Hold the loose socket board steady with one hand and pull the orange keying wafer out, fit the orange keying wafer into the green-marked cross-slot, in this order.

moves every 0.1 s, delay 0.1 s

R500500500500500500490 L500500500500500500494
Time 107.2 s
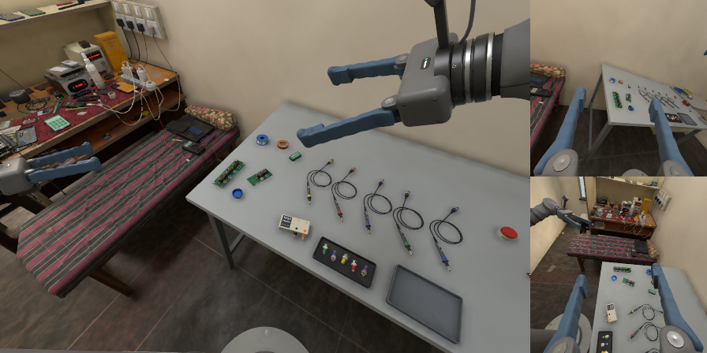C549 R519550332432552552543472585124e626571292 L389599356576518563565473429124e364608238

R498506503499501501500 L506503502499500502500
R495515507498501501472 L515506505498501504481
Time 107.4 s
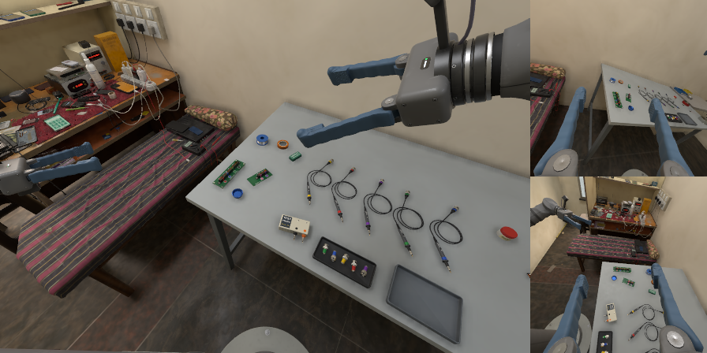C549 R519550332432552552544472585124e626571292 L389599356576518563565473429124e364608238

R492528514497502503500 L529511510496502507500
R488540521496504504460 L541516515494503510486
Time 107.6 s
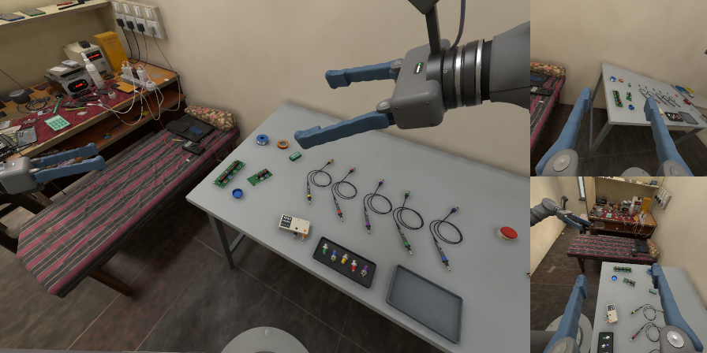C549 R518553333432552552544473585119e626572292 L392600357576521562565474429105e364608239

R486549526494505505468 L552519518493503513500
R485554528494505505473 L557519520492503515486e494488526
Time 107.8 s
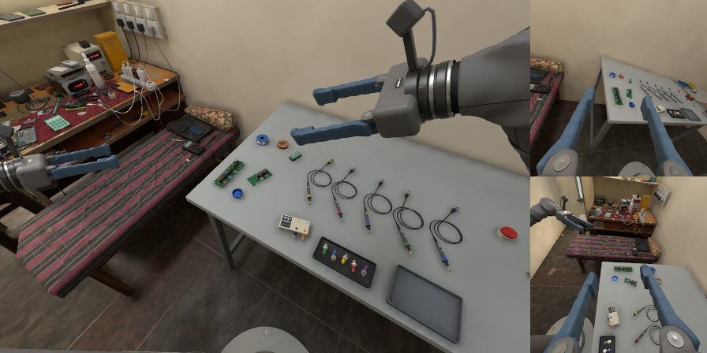C549 R516560337432552552547476585078e625577291 L400603360575528560566475429091e363607241

R485556529493505505500 L560519521492503516500
R486557529494506506477 L562518522492503516486
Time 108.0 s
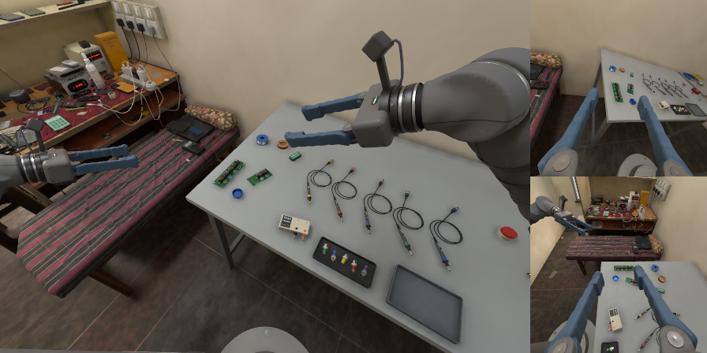C549 R514569342432552552550481585058e623583290 L409606363574537557566478428078e362605244

R485557529494506506500 L562518522492503516500
R486557529494506506477 L562517521492503516486e507490553
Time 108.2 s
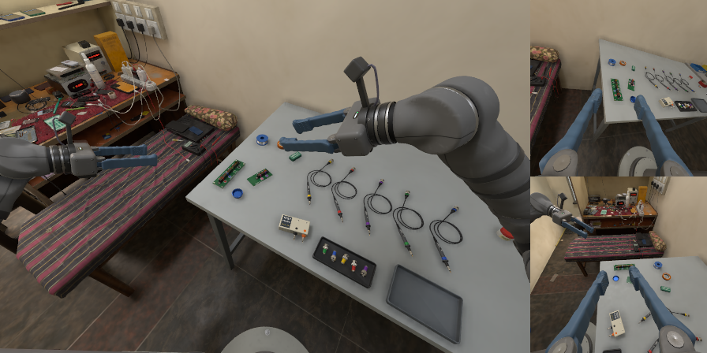C549 R511578347432552552553486584038e621590289 L420609367571546553567481428065e361603251

R486557529493506505500 L562516521492503516500e515495558
R486557529493506505478 L562516521492503516485e523497563
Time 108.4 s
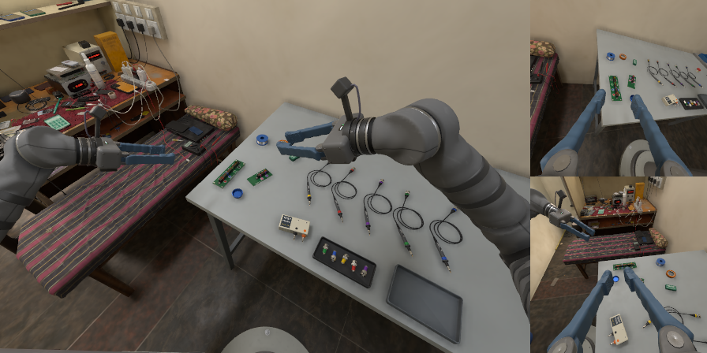C549 R509588352432551552556491582019e618596287 L430612370567555549567483427051e362600259

R486557529493506505500 L562516522492503516500e529496566
R485557530494506506500 L562516522492504516492e535495567
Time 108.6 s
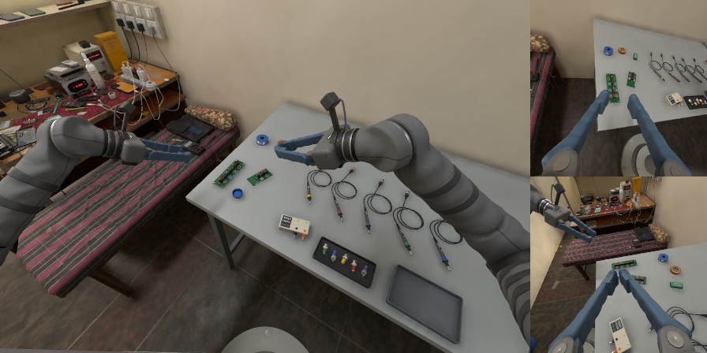C549 R506597357432552552559497581000e615602285 L441615374563563545567486427037e365600270

R485557530494506506500 L561516522492504516500e541493566
R484557530494506506500 L561517521492503516500
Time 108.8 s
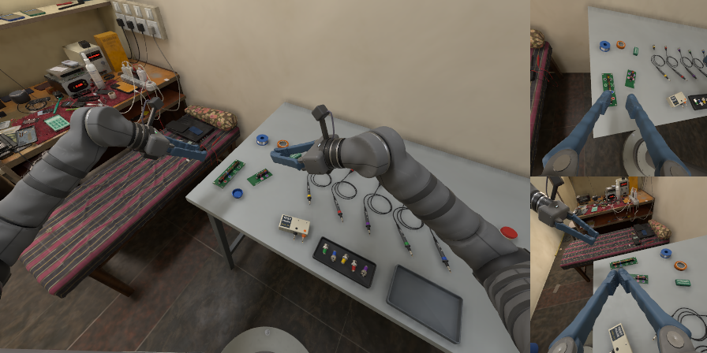C549 R504607362432551552561502579000e611608284 L452618377558571541566489426030e371600281

R484557529494506505500 L561518521492503516500
R483557529494506505500 L561520521492503516500
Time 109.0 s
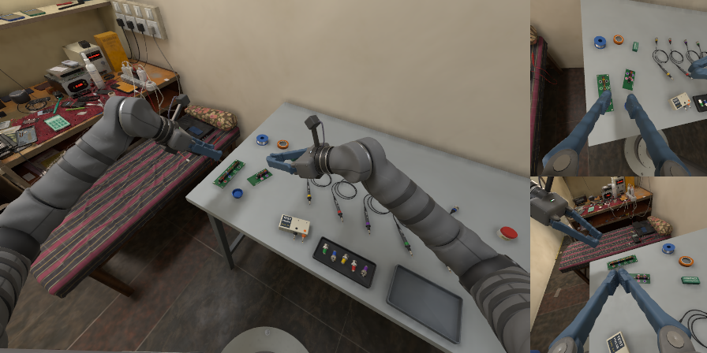C549 R501617367431551552563507577000e606613282 L462621381552578536566491425030e379598292

R482556529494506505500 L559522521492503516500
R480555529493506506500 L558525520492503516500
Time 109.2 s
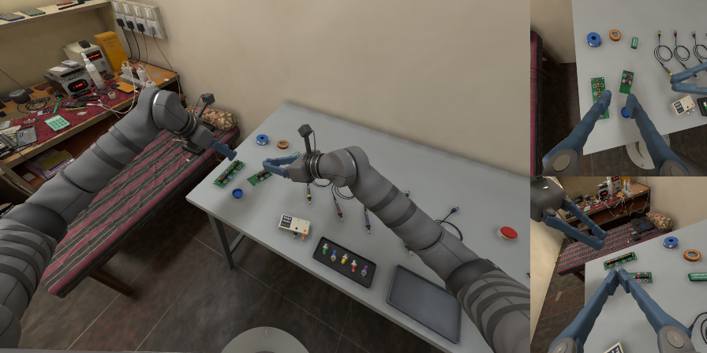C549 R498626371432551552566511575000e601617282 L472625384545584531565494424030e388596302

R479552527494506505500 L556529520492504516500e567475546
R479547525494505505500 L554533519492504516500e571473540
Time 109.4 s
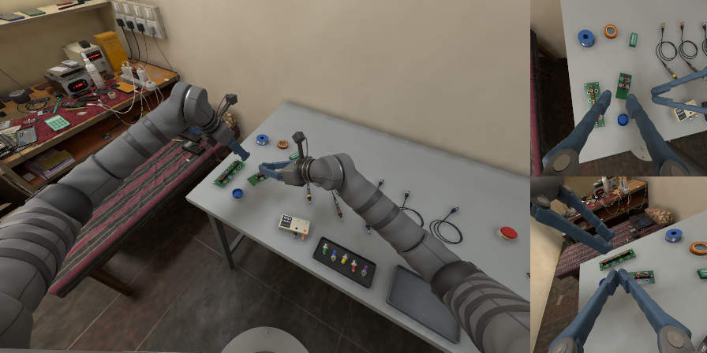C549 R496633375431550552567515573000e596621282 L480628387539588527564495423030e399592311

R482539521 L547537518493503514500e567474532
R485530516498502502500 L538538515494502512500e562482522
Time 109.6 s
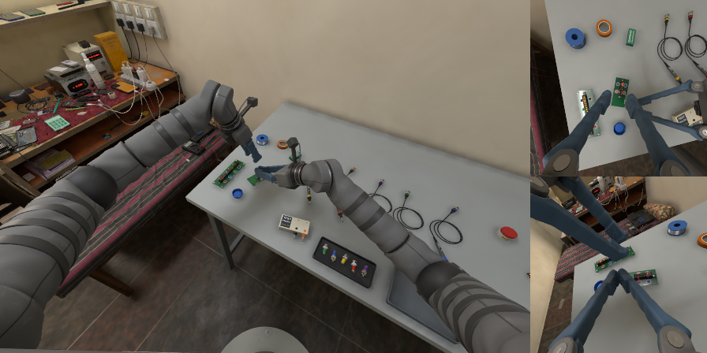C549 R492641379431550553568520570000e590624282 L489633390531592521562497422030e410588318

R489520511 L526536511496501508500
R493512507 L517530507
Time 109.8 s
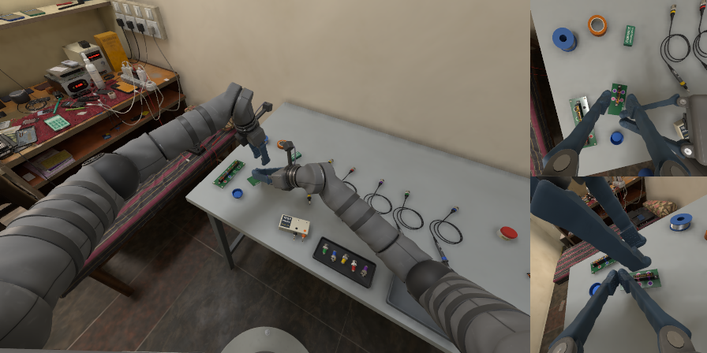C549 R489648383431550552569522569000e585625283 L498641393523596516561499421030e422584323

R496506504500501500500 L509523504500501502500
L505515502
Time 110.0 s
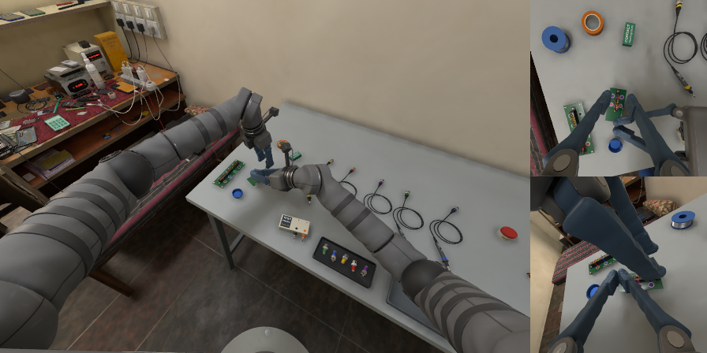C549 R488650384431550553569522569000e583625283 L500646395521597515561499421030e429583324

L502508501501500500500
hold
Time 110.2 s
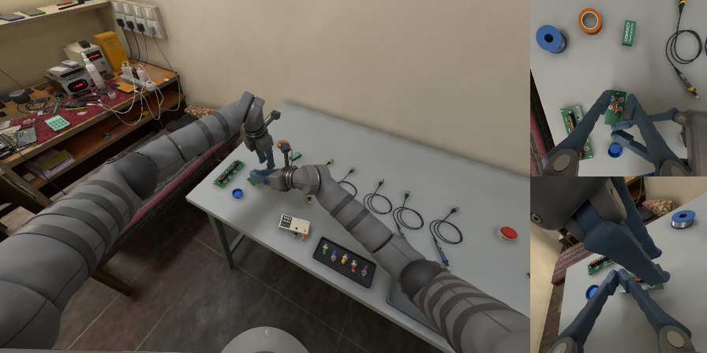C549 R488651384431550553569523568000e582626283 L501649395520597515560500420030e431584324

hold
L500501500
